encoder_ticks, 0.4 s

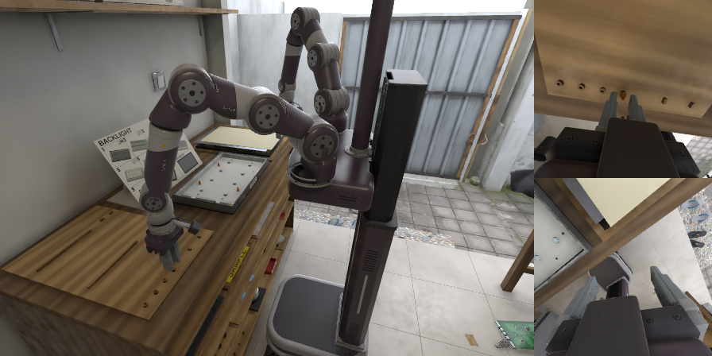R joints 41 24 10 130 1 16 -17, 280 -378 152, 0 1 -100, -42 -91 0, 94. L joints 34 58 -2 105 0 19 -34, 399 414 45, 0 0 -100, 0 -100 0, 22. Torso joints 765. Base. Camera -40 866 637, 28 -82 -50, -95 -31 -1
2515,2320,2157,3529,2059,2235,1854,94,2432,2705,2028,3242,2052,2268,1660,22,765,0,0,2048

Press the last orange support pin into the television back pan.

2516,2320,2157,3530,2059,2235,1854,94,2429,2723,2032,3228,2044,2262,1670,22,765,0,0,2048
